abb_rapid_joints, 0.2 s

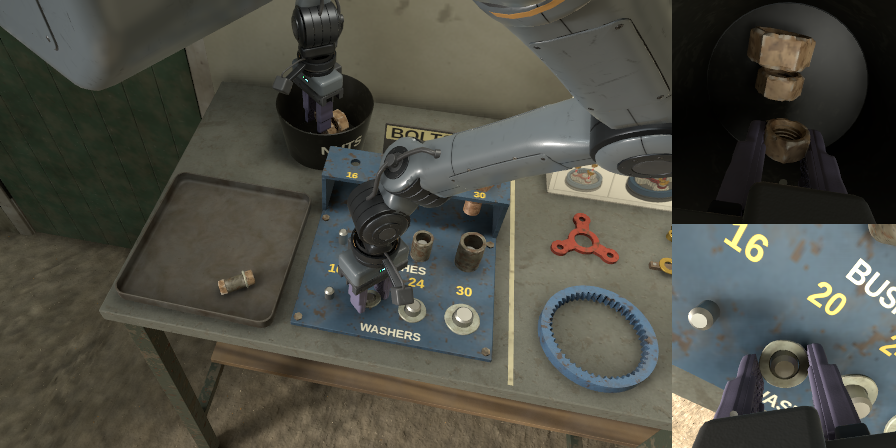R joints 46 25 -124 90 -35 -39 72, 199 -140 35, 0 -1 -100, 97 -25 0, 36. L joints 43 27 -84 66 -55 -30 108, 417 181 75, 0 0 -100, -17 -98 0, 29. Torso joints 747. Base. Camera -185 -409 804, 46 42 -78, 67 -74 1
T_ROB_R: MoveAbsJ [46.0,24.8,-123.5,89.7,-34.8,-38.9,71.7], vmax, fine, tool0;
T_ROB_R: g_MoveTo 36.1;
T_ROB_L: MoveAbsJ [42.6,26.8,-84.1,66.4,-54.9,-29.7,107.6], vmax, fine, tool0;
T_ROB_L: g_MoveTo 29.1;
Set_torso [747.0];
Set_base [0.0,0.0,0.0];

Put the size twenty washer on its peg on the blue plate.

T_ROB_R: MoveAbsJ [44.9,23.8,-123.8,87.0,-33.1,-37.8,70.4], vmax, fine, tool0;
T_ROB_R: g_MoveTo 0.0;
T_ROB_L: MoveAbsJ [40.7,22.9,-85.3,57.6,-49.2,-27.4,102.2], vmax, fine, tool0;
T_ROB_L: g_MoveTo 0.5;
Set_base [-0.2,0.0,0.0];
